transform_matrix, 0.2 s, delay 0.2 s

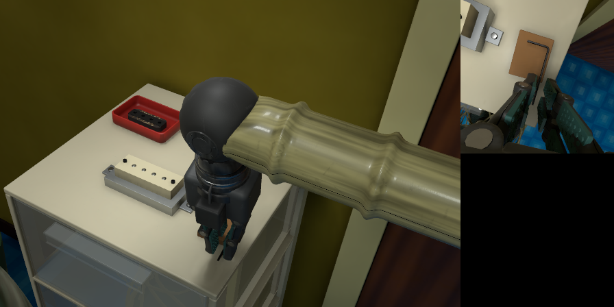R 441 -129 923, 20 2 -98, 10 -100 0, 14. Camera 15 -325 1446, 71 33 -63, 47 -88 7
matrix: 0.974 0.099 0.204 0.441 0.096 -0.995 0.021 -0.129 0.205 -0.001 -0.979 0.923; gripper: 0.014

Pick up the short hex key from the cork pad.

matrix: 0.974 0.099 0.203 0.441 0.096 -0.995 0.022 -0.129 0.205 -0.001 -0.979 0.924
